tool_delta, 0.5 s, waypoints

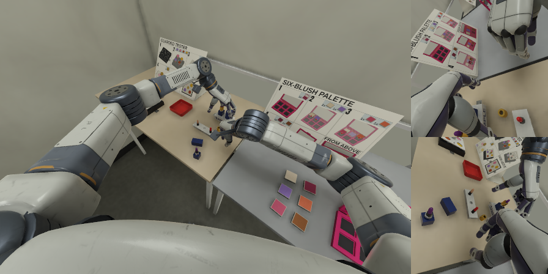R 83 472 349, 0 100 0, -30 0 95, 11, tips 15 28 124, 15 65 125, 7 44 75, -10 40 66, -21 39 59. L 74 462 511, 0 100 0, -95 0 30, 96, tips 15 12 123, 23 -103 125, 6 -104 125, -10 -40 66, -21 -39 60. Base. Head 9 52. Camera 593, 0 79 62, 100 0 0

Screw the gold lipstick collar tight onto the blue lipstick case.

R513501511499512513518t500488500i500512500m500500500r500500499l500500500 L500500513500500500479t500484502i500511500m500513500r500500500l500500499 B500500500
